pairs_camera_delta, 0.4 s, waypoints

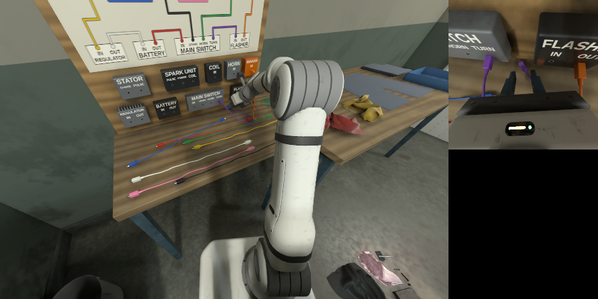R 41 -235 803, -43 13 89, 79 -43 44, 31. Base. Camera 1255, 0 -71 -70

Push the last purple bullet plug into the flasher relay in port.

position x=-14 y=+2 z=+29 rotation rx=+0.0 ry=-3.1 rz=-3.1 | base forward=+0 left=+0 turn_left=+0.0
